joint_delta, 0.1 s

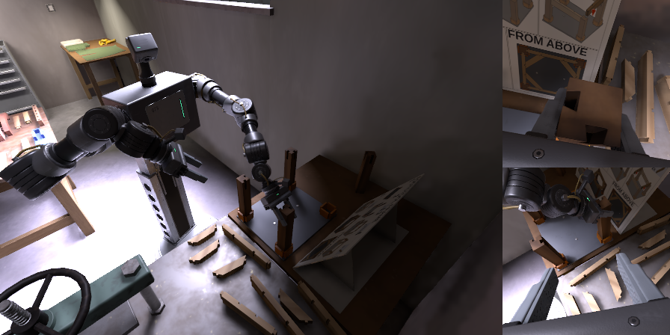R joints 109 56 -75 108 -72 18 -80, 556 -250 1315, 39 55 -73, 82 -58 0, 70. L joints 88 -10 -110 43 -38 -17 -52, 784 -67 1042, 70 -21 -68, -28 -96 0, 44. Torso joints 840. Base. Camera 1031 -646 1801, -45 64 -63, 83 55 -4

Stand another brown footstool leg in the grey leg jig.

R500500500500500500501500 L495498496497504498497490 B500500500
